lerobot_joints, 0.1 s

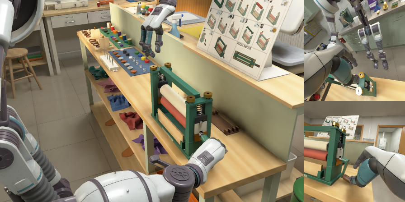R joints -14 45 -1 105 137 -16 -73, 524 -346 54, 49 55 -68, 80 2 59, 18, tips 21 31 153, 23 85 155, 9 54 93. L joints 90 39 -86 105 119 -85 -82, 504 46 295, 0 0 -100, 84 54 0, 32, tips 22 -32 153, 34 -84 155, 9 -84 155. Torso joints 560. Base. Camera 77 -1002 672, 32 82 -47, 92 -38 -4
{"right_j1.pos": -14.4, "right_j2.pos": 44.8, "right_j3.pos": -0.9, "right_j4.pos": 105.0, "right_j5.pos": 137.2, "right_j6.pos": -15.8, "right_j7.pos": -73.3, "right_grip.pos": 15, "right_thumb_x.pos": 21.4, "right_thumb_y.pos": 31.2, "right_thumb_z.pos": 153.3, "right_index_x.pos": 22.9, "right_index_y.pos": 84.6, "right_index_z.pos": 154.7, "right_middle_x.pos": 8.8, "right_middle_y.pos": 54.0, "right_middle_z.pos": 92.7, "left_j1.pos": 89.5, "left_j2.pos": 38.6, "left_j3.pos": -85.5, "left_j4.pos": 105.2, "left_j5.pos": 119.3, "left_j6.pos": -84.7, "left_j7.pos": -82.5, "left_grip.pos": 27, "left_thumb_x.pos": 21.7, "left_thumb_y.pos": -32.0, "left_thumb_z.pos": 153.1, "left_index_x.pos": 33.6, "left_index_y.pos": -84.3, "left_index_z.pos": 154.7, "left_middle_x.pos": 9.0, "left_middle_y.pos": -83.9, "left_middle_z.pos": 154.7, "t1.pos": 559.9, "forward.pos": 0.0, "left.pos": 0.0, "turn_left.pos": 0.0}

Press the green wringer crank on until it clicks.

{"right_j1.pos": -10.2, "right_j2.pos": 55.4, "right_j3.pos": -7.0, "right_j4.pos": 103.6, "right_j5.pos": 135.7, "right_j6.pos": -19.3, "right_j7.pos": -53.3, "right_grip.pos": 15, "right_thumb_x.pos": 21.6, "right_thumb_y.pos": 31.6, "right_thumb_z.pos": 153.3, "right_index_x.pos": 22.9, "right_index_y.pos": 84.6, "right_index_z.pos": 154.6, "right_middle_x.pos": 8.8, "right_middle_y.pos": 54.1, "right_middle_z.pos": 92.9, "left_j1.pos": 89.5, "left_j2.pos": 38.8, "left_j3.pos": -85.5, "left_j4.pos": 105.4, "left_j5.pos": 119.3, "left_j6.pos": -84.7, "left_j7.pos": -82.4, "left_grip.pos": 27, "left_thumb_x.pos": 21.5, "left_thumb_y.pos": -32.1, "left_thumb_z.pos": 153.2, "left_index_x.pos": 33.9, "left_index_y.pos": -84.7, "left_index_z.pos": 154.4, "left_middle_x.pos": 9.0, "left_middle_y.pos": -83.8, "left_middle_z.pos": 154.7, "t1.pos": 560.1, "forward.pos": -0.1, "left.pos": 0.0, "turn_left.pos": 0.0}
